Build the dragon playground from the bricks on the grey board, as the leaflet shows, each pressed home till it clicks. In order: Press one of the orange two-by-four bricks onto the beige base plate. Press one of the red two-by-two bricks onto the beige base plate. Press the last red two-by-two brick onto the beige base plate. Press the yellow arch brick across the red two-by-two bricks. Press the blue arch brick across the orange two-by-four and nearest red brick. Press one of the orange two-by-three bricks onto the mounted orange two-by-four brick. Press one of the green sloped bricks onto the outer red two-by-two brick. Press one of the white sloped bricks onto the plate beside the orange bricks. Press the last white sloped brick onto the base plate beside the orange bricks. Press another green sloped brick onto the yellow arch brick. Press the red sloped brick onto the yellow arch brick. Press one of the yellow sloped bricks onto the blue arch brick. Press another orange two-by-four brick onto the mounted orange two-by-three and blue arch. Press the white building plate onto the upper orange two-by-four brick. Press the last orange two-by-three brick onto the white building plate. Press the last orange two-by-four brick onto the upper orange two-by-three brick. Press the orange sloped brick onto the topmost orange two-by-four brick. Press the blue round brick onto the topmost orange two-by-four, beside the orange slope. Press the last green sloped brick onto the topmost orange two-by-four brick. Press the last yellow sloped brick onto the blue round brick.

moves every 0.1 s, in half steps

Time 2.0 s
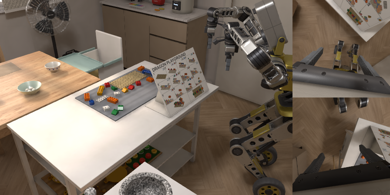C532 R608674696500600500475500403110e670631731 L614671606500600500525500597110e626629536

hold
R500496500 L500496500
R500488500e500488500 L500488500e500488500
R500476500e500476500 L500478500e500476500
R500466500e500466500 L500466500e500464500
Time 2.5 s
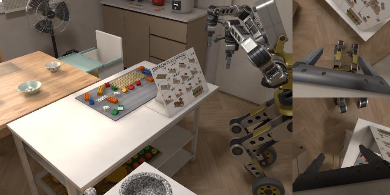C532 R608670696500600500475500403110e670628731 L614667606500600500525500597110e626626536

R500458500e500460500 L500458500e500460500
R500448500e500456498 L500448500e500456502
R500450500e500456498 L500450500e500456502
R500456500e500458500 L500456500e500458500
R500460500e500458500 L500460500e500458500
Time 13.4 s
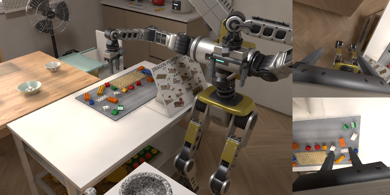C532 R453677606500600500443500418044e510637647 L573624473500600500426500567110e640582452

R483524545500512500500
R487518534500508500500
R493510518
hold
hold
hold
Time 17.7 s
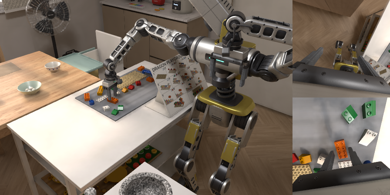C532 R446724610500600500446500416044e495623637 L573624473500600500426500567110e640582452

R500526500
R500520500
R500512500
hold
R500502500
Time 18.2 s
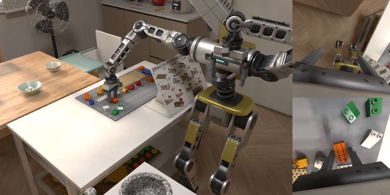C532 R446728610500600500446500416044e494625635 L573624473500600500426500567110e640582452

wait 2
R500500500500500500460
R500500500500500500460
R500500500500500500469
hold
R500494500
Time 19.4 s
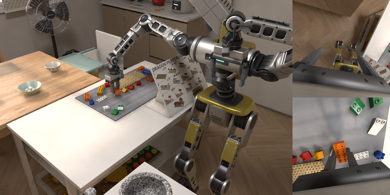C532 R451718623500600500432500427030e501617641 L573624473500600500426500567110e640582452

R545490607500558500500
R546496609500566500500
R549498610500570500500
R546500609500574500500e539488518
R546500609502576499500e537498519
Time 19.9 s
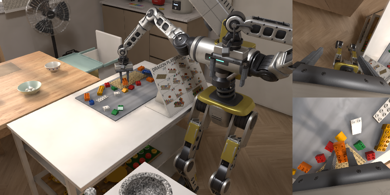C532 R464717652500600499401500483030e512610646 L573624473500600500426500567110e640582452

R548500608502576499500e531502517
R549500610500576500500
R546500609500572500500
R546500609502566499500
R544504605502558499500
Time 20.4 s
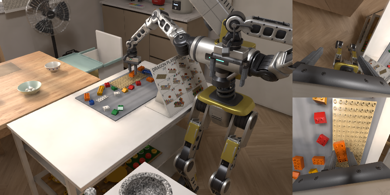C532 R477717682500600500412500548030e520613651 L573624473500600500426500567110e640582452

R541508598500548500500
R534516577500534500500
R525522557502522499500e510550509
R513528534502510499500e510550507
R505530517e511544506
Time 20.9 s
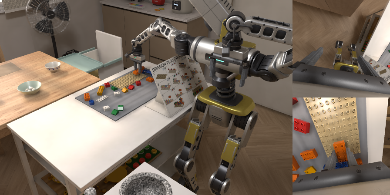C532 R484723698500600499426501568030e523626653 L573624473500600500426500567110e640582452

R502520505
R501506502
hold
hold
R498504501500502500500
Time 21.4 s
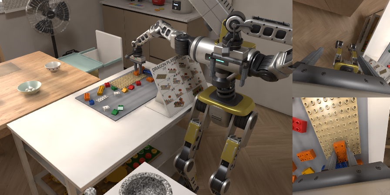C532 R484725699500600500426500568030e524630654 L573624473500600500426500567110e640582452

R497506499
R497504497e507508501
Re508508503
R502502499
R505502502
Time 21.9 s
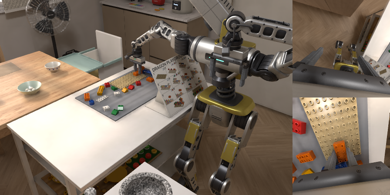C532 R484725698500600500427500568030e524631654 L573624473500600500426500567110e640582452

R503500503e511510504
R498502505e511514500
R496502502e504510500
R499504498e509506500
R501516497e506514499
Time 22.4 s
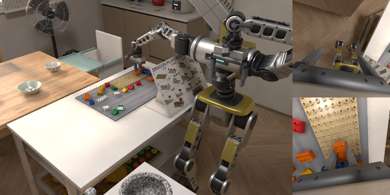C532 R484726699500600500427500568030e527633655 L573624473500600500426500567110e640582452

R499528498e503530497
R499536498e502536495
R499536498e503534497
R501520497e513518501
R501504497e517500503
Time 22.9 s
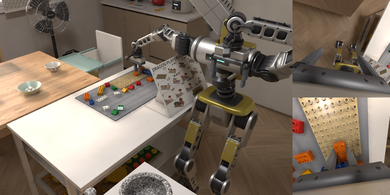C532 R484726699500600501427500568030e528637655 L573624473500600501426500567110e640582452

R501500497e512496501
hold
R499500498
hold
hold
R499500498498500501514
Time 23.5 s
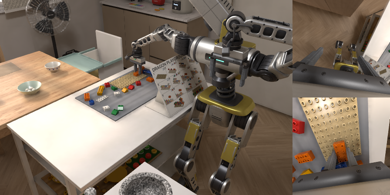C532 R484726699500600500427500568030e529637655 L573624473500600500426500567110e640582452

hold
hold
R500500500500500500500
R500496500
R502476495
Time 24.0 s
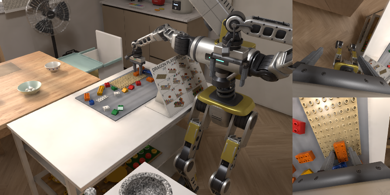C532 R483725698500600500427500568044e530637655 L572624473500600500426500567110e640582452

R502458486500506500500
R502460471500530500500
R502474455500558500500
R501488453500572500500
R501496458500576500500
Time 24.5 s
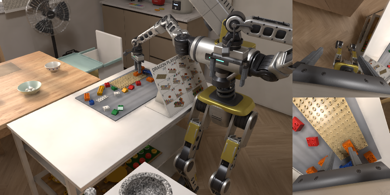C532 R484718689500600500462500593044e534623656 L573624473500600500426500567110e640582452

R501502462500576500500
R501504462500576500500
R502504464500576500500e491476495
R502504466498576501500
R501506469498576501500
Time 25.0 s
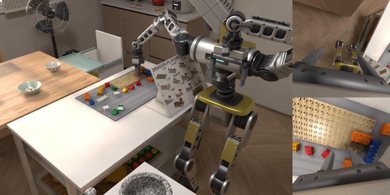C532 R484719679500600500532500595044e531615654 L573624473500600500426500567110e640582452

R501506467500576500500
R500506465500576500500
R502508464500576500500
R503508462500576500500
R501508458500572500500
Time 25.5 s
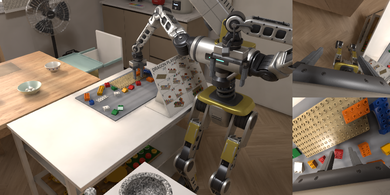C532 R485721669500600500586500551044e523608650 L573624473500600500426500567110e640582452

R500508461500562500500
R502506466500548500500e479490487
R502504479498526501500e493494494
Re497500499
hold
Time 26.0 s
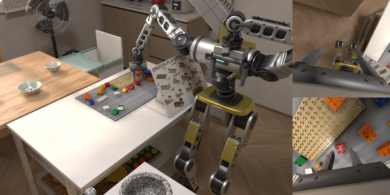C532 R485722663499600500597501525044e518605647 L573624473500600500426500567110e640582452

hold
R497510499
R496520500
R496526502
R498524501
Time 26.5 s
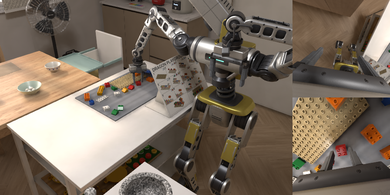C532 R485726663500600500597501525044e516608648 L572624473500600500426500567110e640582452

R500518500
R500512500502500499500
hold
hold
hold
R502500499
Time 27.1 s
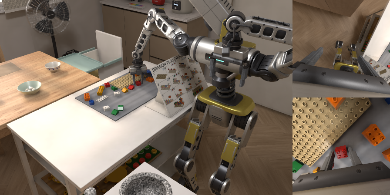C532 R485728663500600500597500525044e515610647 L573624473500600500426500567110e640582452

hold
R500500500500500500460
R500500500500500500460
R500500500500500500469
hold
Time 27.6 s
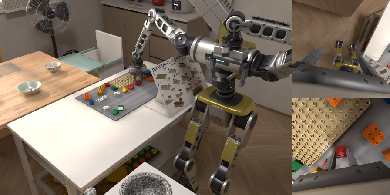C532 R485728663500600500597500525030e515610647 L573624473500600500426500567110e640582452

R496484502500502500500
R492458506500504500500
R481448517500522500500e517474499
R462462528498554501500
R450482535498576501500
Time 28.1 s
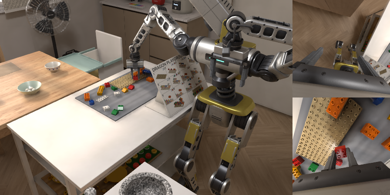C532 R479719668500600500600500498030e516606647 L573624473500600500426500567110e640582452

R448498536499582498500
R450508535500582500500
R453514536500580500500
R459518531500564500500
R469524523502538499500
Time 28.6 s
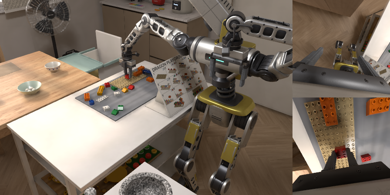C532 R466722677500600499576499435030e505615643 L572624473500600500426500567110e640582452

R482522513503518501500
R492512506
hold
hold
hold
R500504500
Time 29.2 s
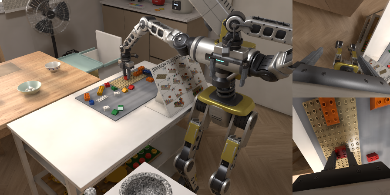C532 R465725678500600500573500432030e502619642 L573624473500600500426500567110e640582452

R498510501
R499508503
R501504502
R499500503
R497500499
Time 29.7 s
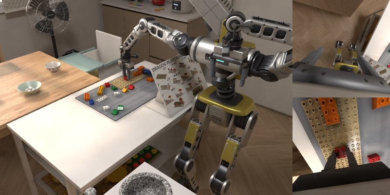C532 R464726678500600500573500432030e502621642 L573624473500600500426500567110e640582452

R498500496
R503500497
R502502499
R501504502
R501512502
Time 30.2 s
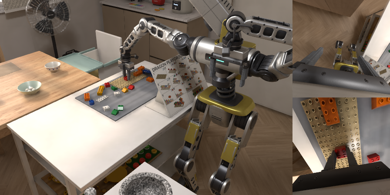C532 R465726678500600500573500432030e502621642 L573624473500600500426500567110e640582452

R501520502
R498524501e496522502
Re496516500
R500512500
R500502500
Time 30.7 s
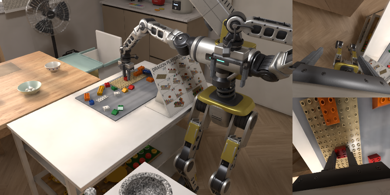C532 R464727678500600500573500432030e502622642 L573624473500600500426500567110e640582452

R500498500
hold
hold
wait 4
R501500502
hold
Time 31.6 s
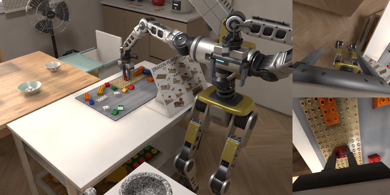C532 R465727678500600500573500432030e502621642 L572624473500600500426500567110e640582452

hold
hold
R500498500500500500514
hold
hold
hold
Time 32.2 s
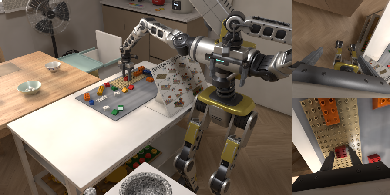C532 R465726678500600500573500432044e502621642 L573624473500600500426500567110e640582452

R499486498
R497458497
R476444485502490499500
R441452465505474498500
R414476449509454496500
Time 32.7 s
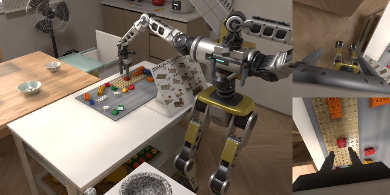C532 R458717675500600502579501439044e502615641 L573624473500600500426500567110e640582452

R402502443513440494500
R407518447513440494500
R421522454509450496500
R438516464507464497500
R454512475505476498500
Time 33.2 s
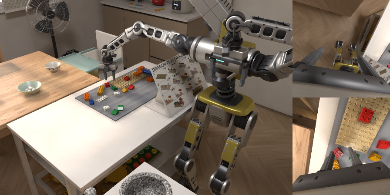C532 R436719662502599513598500482044e492626634 L572624473500600500426500567110e640582452

R471508484502488499500
R488504492500496500500
hold
hold
R498500501500474500500
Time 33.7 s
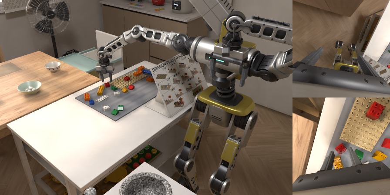C532 R432720659502599514599500488044e490630632 L573624473500600500426500567110e640582452

R496500500500450500500
R494500501500440500500
R495498502500444500500
R498498501500464500500
R500500500
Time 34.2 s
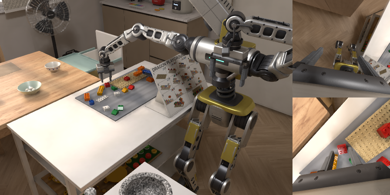C532 R431720660496599513595500532044e491627633 L573624473500600500426500567110e640582452

hold
hold
R500504500
R499506498
R499512498
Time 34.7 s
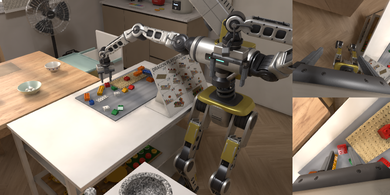C532 R431721659496599513594500533044e491628633 L573624473500600500426500567110e640582452

R500518500
R501526502
R500530500
R500522500
R500514500
